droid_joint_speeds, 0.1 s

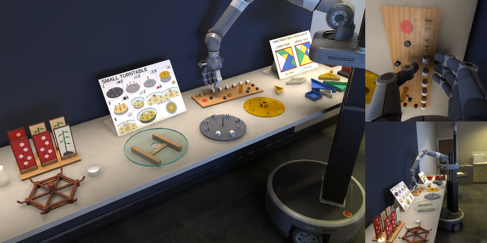R joints 2 63 7 82 -21 41 40, 680 29 79, 0 0 -100, 76 -65 0, 35, tips 0 -30 176, 30 28 178, 0 28 178, -30 28 178. Torso joints 951. Base. Camera 79 1804 972, 35 -77 -53, -92 -40 -4

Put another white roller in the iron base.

[-0.01, 0.05, -0.01, -0.05, 0.00, 0.00, 0.00, 0.77, 0.000, 0.000, 0.000, 0.000, 0.000, 0.000, 0.000, 0.000, 0.000, 0.000, 0.000, 0.000, 0.000, 0.000, 0.000, 0.00]
